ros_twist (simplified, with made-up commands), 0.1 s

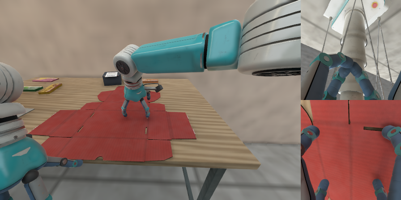R 579 40 820, 39 -3 -92, -60 75 -27, 113, tips 0 -63 123, 63 0 123, 0 63 124, -63 0 123. L 234 177 825, -35 -21 -91, 93 -18 -32, 96, tips 0 102 102, 5 0 116, 0 -7 117, -5 0 116. Base. Head -2 28. Camera 168 -2 1067, 88 -3 -47, -3 -100 0

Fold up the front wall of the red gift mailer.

right_twist: {linear: {x: -0.009, y: -0.001, z: -0.040}, angular: {x: -0.02, y: -0.07, z: -0.02}}
right_gripper: {position: 0.113}
right_thumb: {thumb_x: 0.000, thumb_y: 0.000, thumb_z: 0.000}
right_index: {index_x: 0.000, index_y: 0.000, index_z: 0.000}
right_middle: {middle_x: 0.000, middle_y: 0.000, middle_z: 0.000}
right_ring: {ring_x: 0.000, ring_y: 0.000, ring_z: 0.000}
left_twist: {linear: {x: 0.000, y: 0.000, z: 0.000}, angular: {x: 0.00, y: 0.00, z: 0.00}}
left_gripper: {position: 0.081}
left_thumb: {thumb_x: 0.000, thumb_y: 0.000, thumb_z: 0.000}
left_index: {index_x: 0.000, index_y: 0.000, index_z: 0.000}
left_middle: {middle_x: 0.000, middle_y: 0.000, middle_z: 0.000}
left_ring: {ring_x: 0.000, ring_y: 0.000, ring_z: 0.000}
cmd_vel: {linear: {x: 0.000, y: 0.000}, angular: {z: 0.00}}
head: {pan: 0.00, tilt: 0.00}
